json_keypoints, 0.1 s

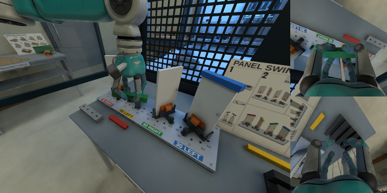R 345 -328 217, 0 0 -100, -98 21 0, 36, tips 0 -24 123, 25 0 123, 0 25 123, -25 0 123. L 362 183 195, -7 3 -100, -84 53 7, 27, tips 0 19 122, 20 0 122, 0 -21 122, -21 0 122. Base. Head 25 37. Camera 155 37 376, 73 34 -60, 42 -91 0
{"right": {"points": [344.9, -328.5, 336.8, 372.0, -334.2, 216.7, 317.1, -322.5, 216.9], "thumb": [0.0, -24.5, 123.1], "index": [24.8, 0.0, 122.9], "middle": [0.0, 25.0, 122.9], "ring": [-24.9, 0.0, 123.3]}, "left": {"points": [370.0, 179.4, 314.7, 341.8, 195.4, 196.8, 381.6, 170.3, 193.3], "thumb": [0.0, 19.1, 121.7], "index": [20.1, 0.0, 122.3], "middle": [0.0, -21.5, 122.2], "ring": [-21.4, 0.0, 122.2]}, "base": [0.0, 0.0, 0.000], "head": [0.437, 0.638]}

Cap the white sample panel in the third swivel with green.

{"right": {"points": [344.9, -328.5, 336.9, 372.2, -334.3, 216.8, 316.8, -322.5, 217.0], "thumb": [0.0, -24.1, 122.4], "index": [25.3, 0.0, 123.6], "ring": [-25.5, 0.0, 123.2]}, "left": {"points": [389.3, 162.9, 360.6, 369.7, 172.3, 241.5, 398.9, 157.9, 240.0], "thumb": [0.0, -9.3, 102.0], "index": [-17.8, 0.0, 91.4], "middle": [0.0, 17.9, 90.8], "ring": [18.5, 0.0, 91.2]}}
